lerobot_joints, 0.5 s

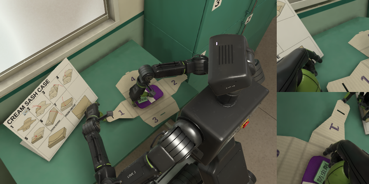R joints 48 13 -66 92 49 -85 -2, 411 12 834, -14 -34 -93, 36 85 -37, 67, tips 15 -12 123, 16 95 126, 6 44 74, -10 40 66, -21 39 59. L joints 17 46 -29 95 69 -38 6, 506 215 840, 7 -46 -88, -95 23 -19, 59, tips 13 4 124, 15 -97 125, 6 -44 74, -10 -40 66, -21 -39 60. Torso joints 461. Base. Camera -113 535 2028, 41 -38 -83, -69 -72 0
{"right_j1.pos": 47.9, "right_j2.pos": 13.4, "right_j3.pos": -65.7, "right_j4.pos": 91.5, "right_j5.pos": 49.2, "right_j6.pos": -85.2, "right_j7.pos": -2.0, "right_grip.pos": 69, "right_thumb_x.pos": 15.2, "right_thumb_y.pos": -12.5, "right_thumb_z.pos": 122.7, "right_index_x.pos": 15.8, "right_index_y.pos": 94.6, "right_index_z.pos": 125.9, "right_middle_x.pos": 6.2, "right_middle_y.pos": 43.8, "right_middle_z.pos": 73.7, "right_ring_x.pos": -9.7, "right_ring_y.pos": 40.1, "right_ring_z.pos": 65.9, "right_little_x.pos": -21.5, "right_little_y.pos": 38.8, "right_little_z.pos": 59.5, "left_j1.pos": 16.6, "left_j2.pos": 46.4, "left_j3.pos": -28.8, "left_j4.pos": 95.2, "left_j5.pos": 69.1, "left_j6.pos": -37.6, "left_j7.pos": 5.6, "left_grip.pos": 61, "left_thumb_x.pos": 13.2, "left_thumb_y.pos": 3.5, "left_thumb_z.pos": 124.0, "left_index_x.pos": 15.4, "left_index_y.pos": -96.5, "left_index_z.pos": 125.2, "left_middle_x.pos": 6.1, "left_middle_y.pos": -43.5, "left_middle_z.pos": 74.3, "left_ring_x.pos": -9.7, "left_ring_y.pos": -39.7, "left_ring_z.pos": 65.5, "left_little_x.pos": -21.3, "left_little_y.pos": -39.0, "left_little_z.pos": 59.7, "t1.pos": 460.6, "forward.pos": 0.0, "left.pos": 0.0, "turn_left.pos": 0.0}

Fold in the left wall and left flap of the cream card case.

{"right_j1.pos": 47.9, "right_j2.pos": 13.3, "right_j3.pos": -65.8, "right_j4.pos": 91.3, "right_j5.pos": 49.1, "right_j6.pos": -85.2, "right_j7.pos": -2.0, "right_grip.pos": 72, "right_thumb_x.pos": 15.3, "right_thumb_y.pos": -12.4, "right_thumb_z.pos": 122.7, "right_index_x.pos": 15.7, "right_index_y.pos": 99.8, "right_index_z.pos": 124.7, "right_middle_x.pos": 6.2, "right_middle_y.pos": 43.9, "right_middle_z.pos": 73.3, "right_ring_x.pos": -9.8, "right_ring_y.pos": 40.0, "right_ring_z.pos": 65.9, "right_little_x.pos": -21.3, "right_little_y.pos": 38.9, "right_little_z.pos": 59.5, "left_j1.pos": 16.9, "left_j2.pos": 46.7, "left_j3.pos": -28.5, "left_j4.pos": 97.4, "left_j5.pos": 66.9, "left_j6.pos": -38.8, "left_j7.pos": 8.9, "left_grip.pos": 61, "left_thumb_x.pos": 17.9, "left_thumb_y.pos": 2.5, "left_thumb_z.pos": 124.6, "left_index_x.pos": 15.4, "left_index_y.pos": -96.4, "left_index_z.pos": 125.0, "left_middle_x.pos": 6.1, "left_middle_y.pos": -43.6, "left_middle_z.pos": 74.4, "left_ring_x.pos": -9.8, "left_ring_y.pos": -39.7, "left_ring_z.pos": 65.6, "left_little_x.pos": -21.1, "left_little_y.pos": -39.0, "left_little_z.pos": 59.8, "t1.pos": 460.6, "forward.pos": 0.1, "left.pos": 0.1, "turn_left.pos": 0.0}
